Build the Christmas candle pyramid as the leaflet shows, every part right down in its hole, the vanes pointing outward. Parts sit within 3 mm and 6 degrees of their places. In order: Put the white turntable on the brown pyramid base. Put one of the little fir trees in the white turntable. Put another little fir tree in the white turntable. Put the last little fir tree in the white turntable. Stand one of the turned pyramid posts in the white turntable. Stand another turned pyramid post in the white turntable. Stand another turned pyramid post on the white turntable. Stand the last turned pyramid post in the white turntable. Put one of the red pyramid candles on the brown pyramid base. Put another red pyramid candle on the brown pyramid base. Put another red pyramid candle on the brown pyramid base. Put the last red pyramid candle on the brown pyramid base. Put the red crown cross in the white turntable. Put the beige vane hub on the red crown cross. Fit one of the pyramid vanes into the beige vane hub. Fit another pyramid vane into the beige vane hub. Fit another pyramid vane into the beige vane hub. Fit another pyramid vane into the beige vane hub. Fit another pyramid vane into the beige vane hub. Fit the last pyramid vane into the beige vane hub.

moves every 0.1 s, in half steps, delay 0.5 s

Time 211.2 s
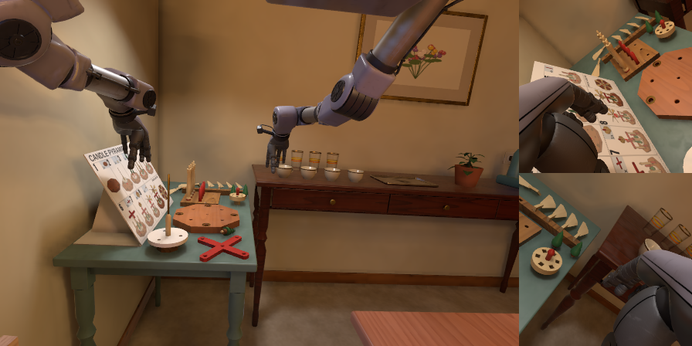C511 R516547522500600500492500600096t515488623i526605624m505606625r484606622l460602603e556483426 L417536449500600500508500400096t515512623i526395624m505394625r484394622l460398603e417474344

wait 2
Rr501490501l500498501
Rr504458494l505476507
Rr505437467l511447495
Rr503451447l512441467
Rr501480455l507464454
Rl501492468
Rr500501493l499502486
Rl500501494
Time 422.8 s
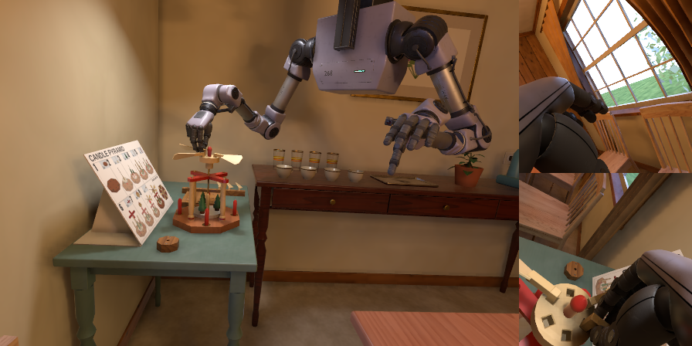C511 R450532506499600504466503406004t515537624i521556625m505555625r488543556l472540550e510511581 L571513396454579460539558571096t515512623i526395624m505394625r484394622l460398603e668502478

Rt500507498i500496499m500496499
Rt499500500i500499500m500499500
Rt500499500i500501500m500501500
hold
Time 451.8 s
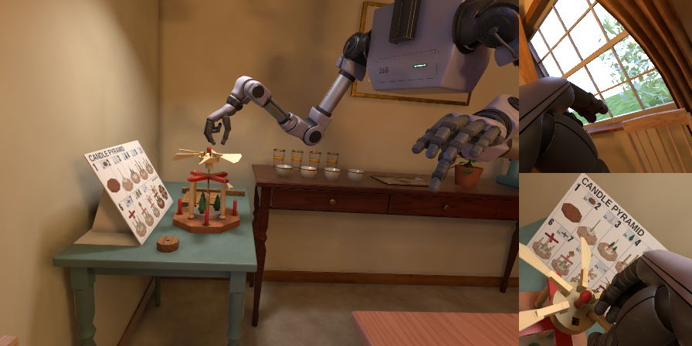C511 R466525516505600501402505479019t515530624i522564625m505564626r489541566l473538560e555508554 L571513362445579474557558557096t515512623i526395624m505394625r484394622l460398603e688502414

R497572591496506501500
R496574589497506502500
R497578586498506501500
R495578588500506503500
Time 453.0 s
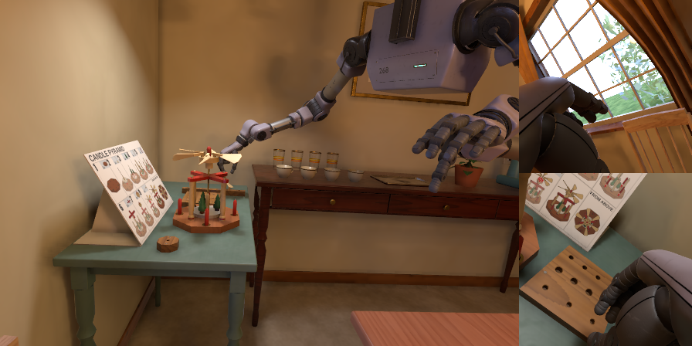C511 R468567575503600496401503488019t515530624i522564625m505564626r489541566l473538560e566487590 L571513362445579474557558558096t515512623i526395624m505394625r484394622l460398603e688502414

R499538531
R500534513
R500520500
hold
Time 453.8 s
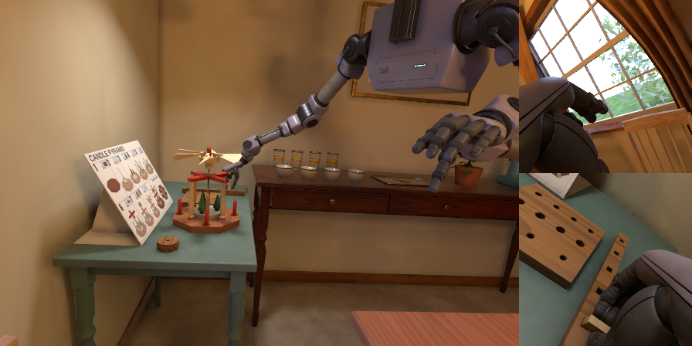C511 R468588596501600495400500493019t515530624i522564625m505564626r489541566l473538560e554494577 L571513362445579474557558557096t515512623i526395624m505394625r484394622l460398603e688502414

Rm500494500
Rt500505500i499495500m500494500
Rt500504500i500495500m500494500
Rt500502500i499495500m500497500
Ri500497500m500498499
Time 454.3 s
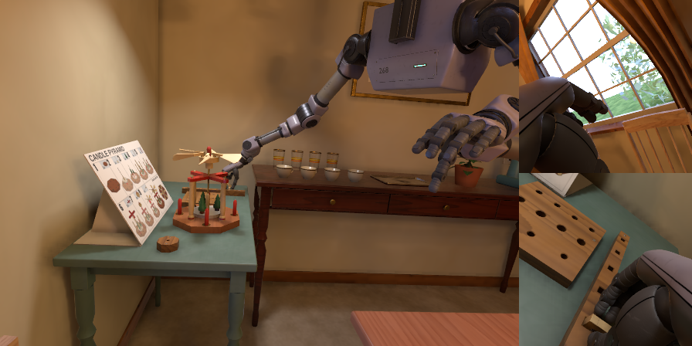C511 R468588596501600496400501492016t515531624i522562625m505562626r489541566l473538560e554494577 L571513362445579474557558558096t515512623i526395624m505394625r484394622l460398603e688502414

R501502502t501507498i500497499m500496498l500500499
Rt501513496i500495498m500494497r500500497l500500497
Rt501516494i499493497m500492496
R500498500r500500497l500500497
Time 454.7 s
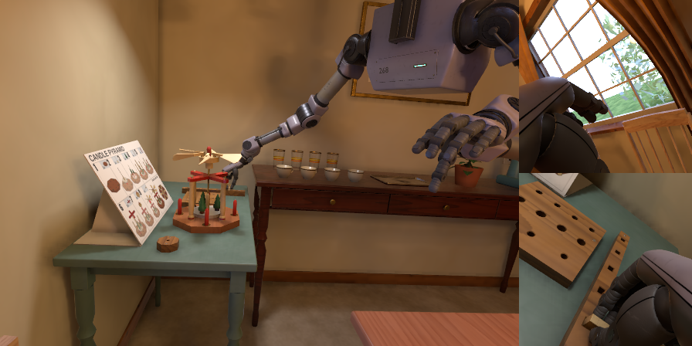C511 R468588596501600496400501492007t515535625i521557626m505556626r489541566l473538560e554494577 L571513362445579474557558558096t515512623i526395624m505394625r484394622l460398603e688502414

R500484503t502515495i499492497m500492496r500500497
R498468501l500500498
R500460487500506500500r500500497l500500498
R500458464500512500500
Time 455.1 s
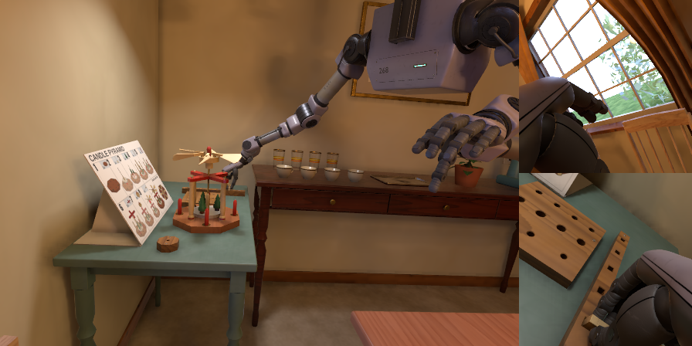C511 R468588597501600495400501492005t515536625i521556626m505556626r489541564l473538558e554494577 L571513362445579474557558557096t515512623i526395624m505394625r484394622l460398603e688502414

R500454442502520499500t501515495r500501497l500501498
R499444427503524500500
R499436417503526500500
R499434412503528500500r500501498l500501498
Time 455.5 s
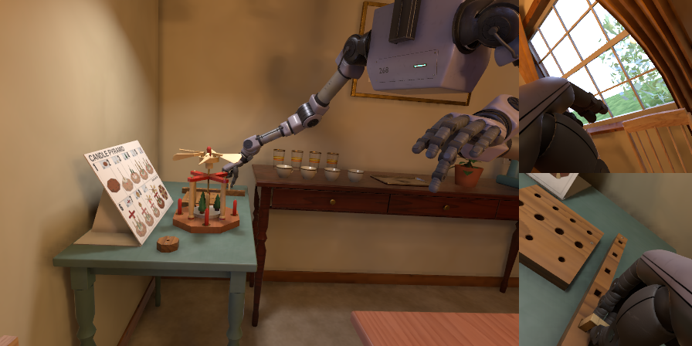C511 R468584597501600496400501493004t515537624i521556626m505555626r489541561l473538555e559493582 L571513362445579474557558558096t515512623i526395624m505394625r484394622l460398603e688502414

R498432410503530500500
R499434412503530500500
R498430410502530499500
R498432410502530499500
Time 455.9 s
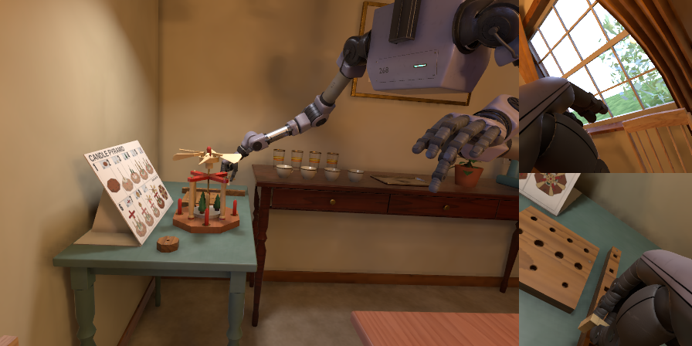C511 R468573584501600497400501507004t515537624i521556626m505555626r488542557l473539553e568492586 L571513362445579474557558558096t515512623i526395624m505394625r484394622l460398603e688502414

R498430410503528498500
R500430409503528498500
R498432410502530496500
R497434406503530495500
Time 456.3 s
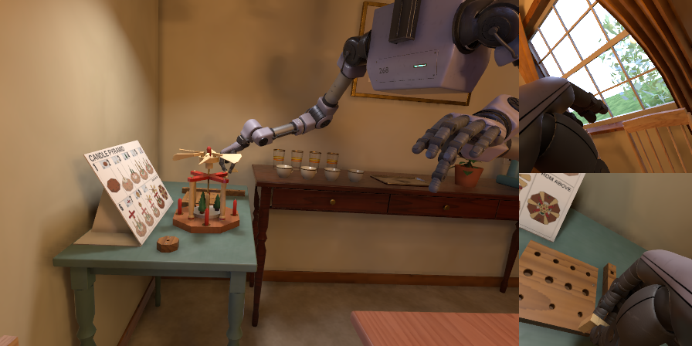C511 R468559566500600499404500529004t515537624i521556626m505555626r488542556l472539551e569497582 L571513362445579474557558558096t515512623i526395624m505394625r484394622l460398603e688502414

R495440402503528495500
R492446399503528495500
R488452400503528495500
R484456398502528496500
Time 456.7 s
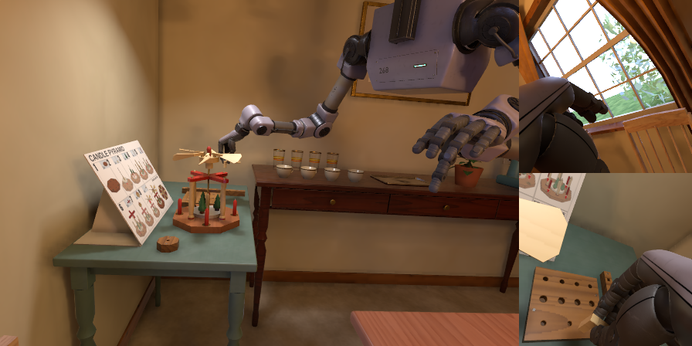C511 R468544548500600501412500548004t515537624i521556626m505555626r488542556l472539551e565508563 L571513362445579474557559558096t515512623i526395624m505394625r484394622l460398603e688503414

R485464405503526498500
R487474419503522498500
R491492446502514496500
R494508469500508497500
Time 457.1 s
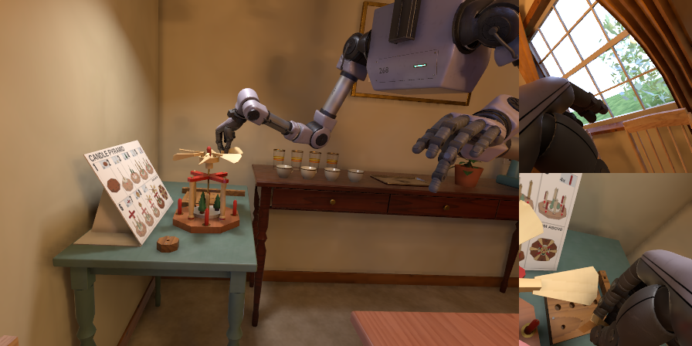C511 R467532528503600502425501566004t515537624i521556626m505555626r488542556l472539551e555513530 L571513362445579474557559557096t515512623i526395624m505394625r484394622l460398603e688503415

R499512488
hold
hold
hold
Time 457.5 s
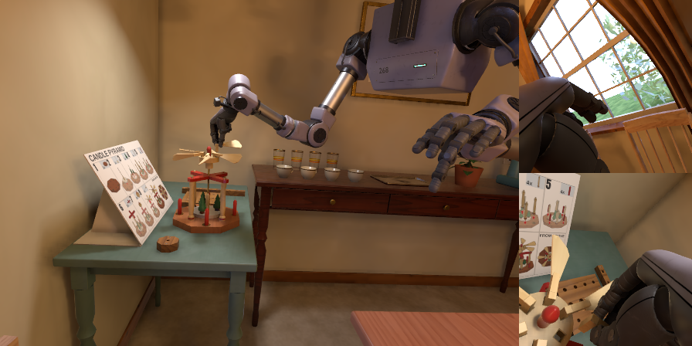C511 R464525510505600503438501578004t515537624i521556626m505555626r488542556l472539551e548509509 L571513362445579474557559557096t515512623i526395624m505394625r484394622l460398603e688503414

hold
R500504500501502502500
R502506499501504504500
R503506500501504504500
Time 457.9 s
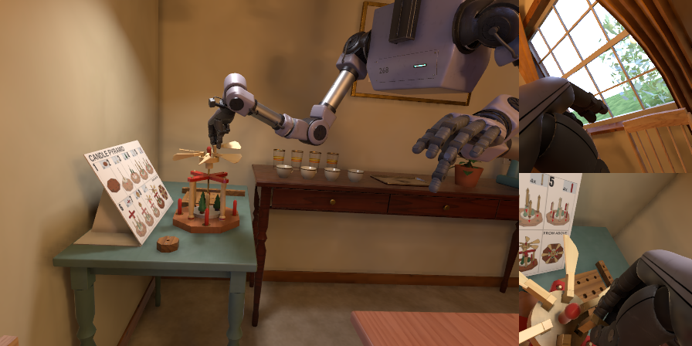C511 R464527507506600503440501580004t515537624i521556626m505555626r488542556l472539551e548508508 L571513362445579474557558558096t515512623i526395624m505394625r484394622l460398603e688502414

R503506500501504502500
R502510499
R502512499
R501512502
R500512503500498500500
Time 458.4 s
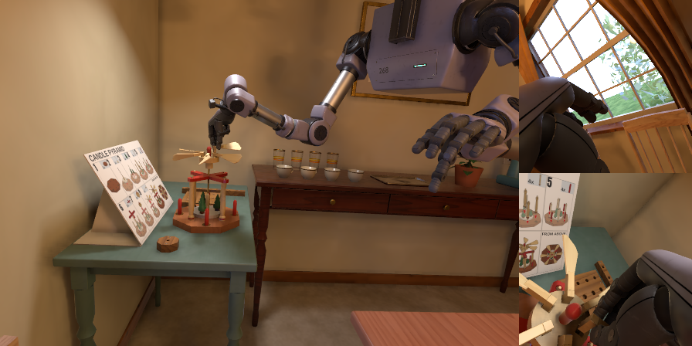C511 R464528507504600504441499581004t515537624i521556626m505555626r488542556l472539551e549509507 L571513362445579474557558557096t515512623i526395624m505394625r484394622l460398603e688502414

R498512501500492500500
R498512501500488500500
R500512503500488500500
R500508503500490500500
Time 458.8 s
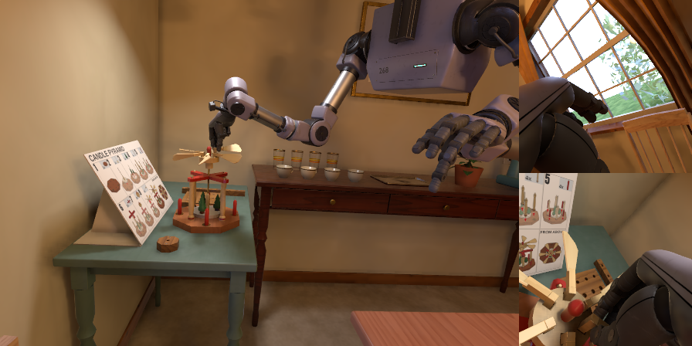C511 R464530508504600504442499582004t515537624i521556626m505555626r488542556l472539551e550509507 L571513362445579474557558558096t515512623i526395624m505394625r484394622l460398603e688502414

R500504503
R498502501
hold
hold
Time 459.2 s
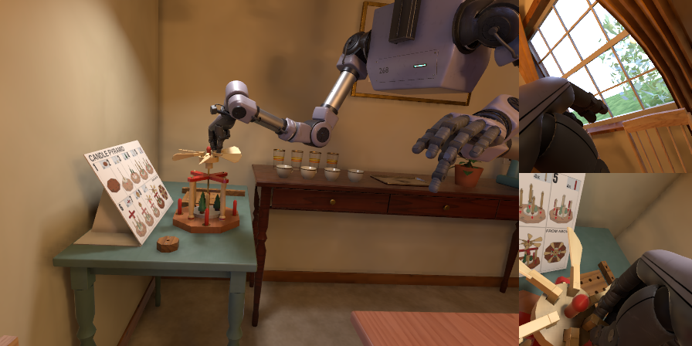C511 R464532508504600504437499577004t515537624i521556626m505555626r488542556l472539551e552510509 L571513362445579474557558558096t515512623i526395624m505394625r484394622l460398603e688502414

Rt502515495i499491496m500493497r500501500l500501500
Rt502514495
Rt501507498i500496499m500497499
Rt499500500i500500501m500500499r500499500l500499500
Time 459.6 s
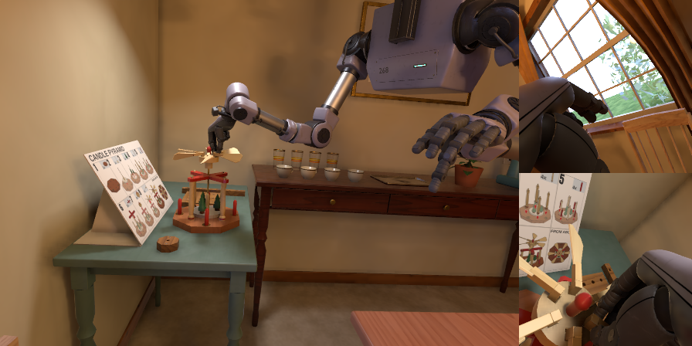C511 R464533508504600505435499576004t515537624i521556626m505555626r488542556l472539551e552511510 L571513362445579474557558557096t515512623i526395624m505394625r484394622l460398603e688502414

Rt500499500i500501500m500501500
hold
Rt500500499i500501500m500501500
Rt500499500i500502500m500502500
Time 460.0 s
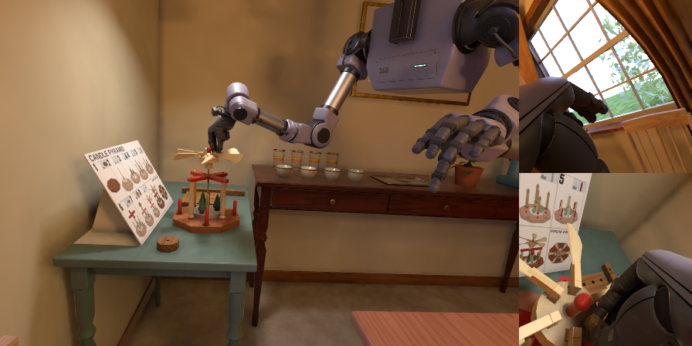C511 R464533508504600505435499576005t515536624i521556625m505556626r488543556l472540551e552511510 L571513362445579474557558557096t515512623i526395624m505394625r484394622l460398603e688502414

Rt500495500i501506500m500506500r500500501l500500501
Rt500494500i501506499m500506499r500499505l500499504
Rt500496500r500499506l501498505
Rt500499500i500502500m500502500r500499505l500498505
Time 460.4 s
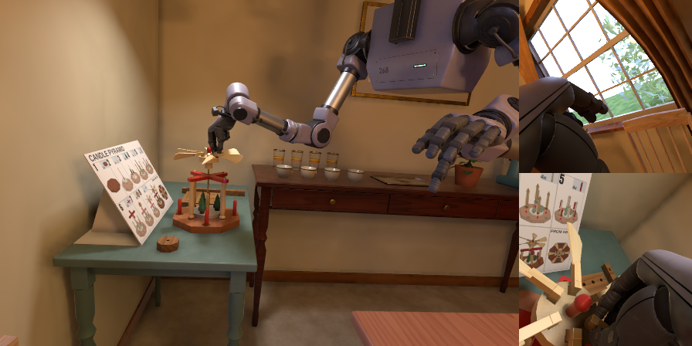C511 R464533508504600505435499576008t515534624i521558626m505557626r488542556l472539551e552511510 L571513362445579474557558558096t515512623i526395624m505394625r484394622l460398603e688502414

R500490500r500499505l500500504
R500472500r500499504l500500503
R500458500
R500454500
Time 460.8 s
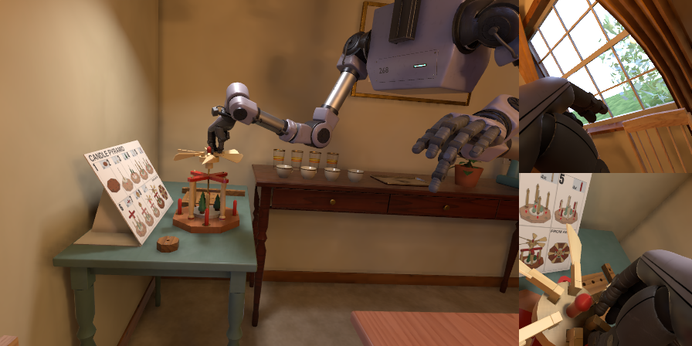C511 R464533508504600505435499576019t515529624i522563625m505563625r488541560l473538555e552511510 L571513362445579474557558558096t515512623i526395624m505394625r484394622l460398603e688502414

R500464500r500500501
R500482500
R500498500500498500500
hold
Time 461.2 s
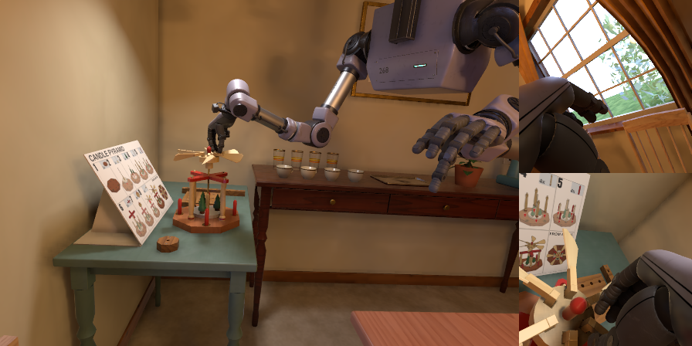C511 R464528508504600504435499576020t515529624i522564625m505564625r489540565l473537559e551510509 L571513362445579474557558557096t515512623i526395624m505394625r484394622l460398603e688502414

R500500500500500500500
R514486505502500503500t500496500i500504500m500504500
R534466514508500507500t500493500i501507500m500507500
R554448521513502510500t500490500i501510500m500510500
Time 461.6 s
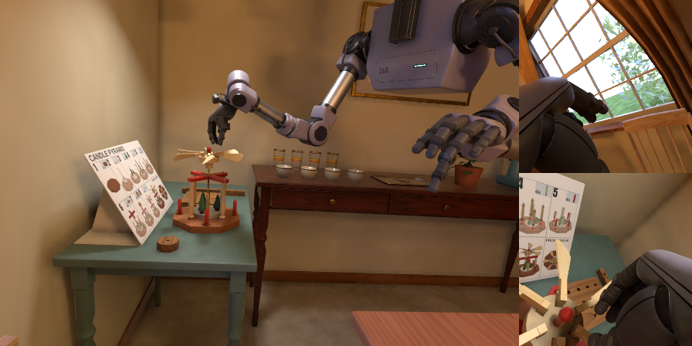C511 R464523508504600504435499576020t515529624i522564625m505564625r489540566l473537559e549509508 L571513362445579474557558558096t515512623i526395624m505394625r484394622l460398603e688502414

R564438524514502512500t500489500i501510500m500511500
R564440524513500510500t500489500i501511500m500511500
R556448522512500509500t500489500i501511500m500510500
R537464514509500505500t500489500i501511500m500510500
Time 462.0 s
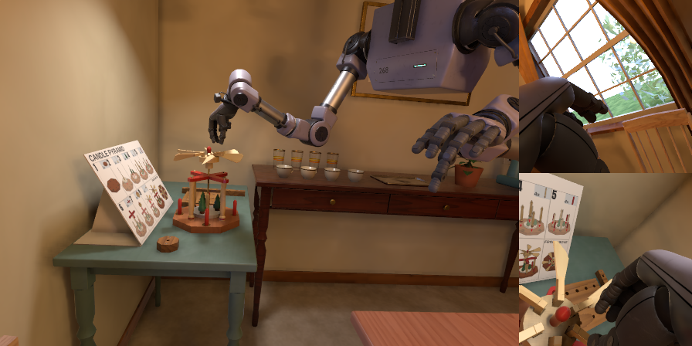C511 R467520510501600507434496575027t515526624i522568625m505568625r489540566l473537559e552510508 L571513362445579474557558558096t515512623i526395624m505394625r484394622l460398603e688502414

R515484506m500508500
hold
hold
hold
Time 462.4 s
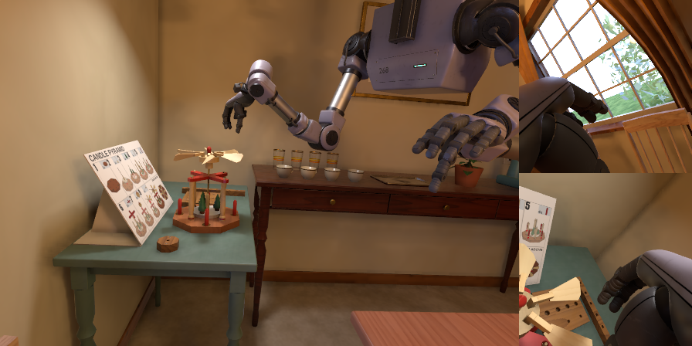C511 R479508515493598516436483575055t515512624i524582626m505582625r489540566l473537559e561513506 L571513362445579474557558558096t515512623i526395624m505394625r484394622l460398603e688502414

hold
hold
hold
hold
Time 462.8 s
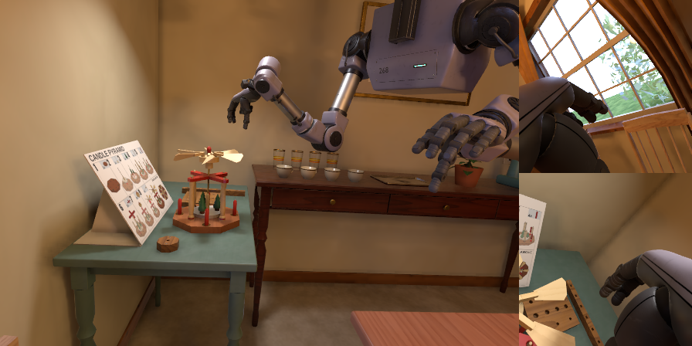C511 R481506516492598518436481574069t515505624i524589626m505590625r489540566l473537559e562513505 L571513362445579474557558558096t515512623i526395624m505394625r484394622l460398603e688502414

hold
hold
hold
hold
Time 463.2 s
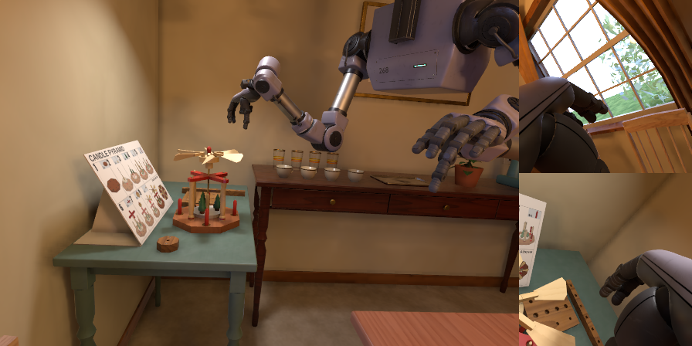C511 R481506516492598518436481574070t515505624i524589626m505590625r489540566l473537559e562513505 L571513362445579474557558558096t515512623i526395624m505394625r484394622l460398603e688502414

hold
hold
hold
hold
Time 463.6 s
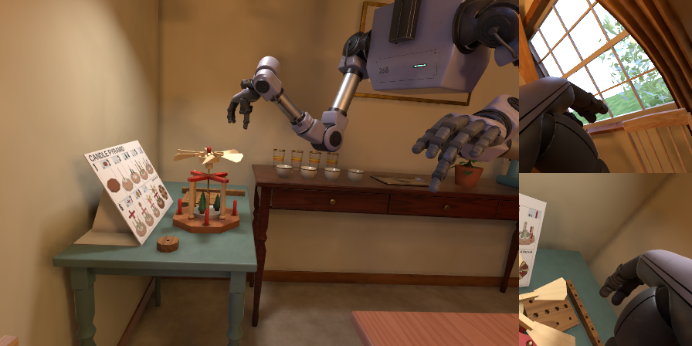C511 R481506516492598518436481574070t515505624i524589626m505590625r489540566l473537559e561513505 L571513362445579474557558558096t515512623i526395624m505394625r484394622l460398603e688502414

done
